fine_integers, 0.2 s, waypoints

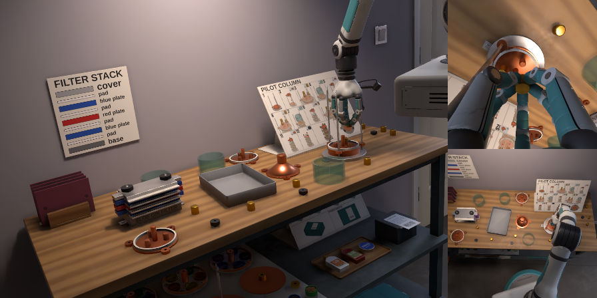R 518 -335 134, 0 1 -100, 58 81 0, 16, tips 0 -16 145, 15 -5 145, 9 13 145, -9 13 145, -15 -5 145. Base. Camera -131 1045 515, 65 -71 -28, -76 -64 -12
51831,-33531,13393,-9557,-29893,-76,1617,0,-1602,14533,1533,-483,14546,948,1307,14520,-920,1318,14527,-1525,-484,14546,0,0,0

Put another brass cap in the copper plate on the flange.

51784,-33546,9568,-9571,-29931,-51,119,0,-207,13730,-374,116,13342,-169,-382,13322,267,-285,13329,472,202,13249,-1,1,0
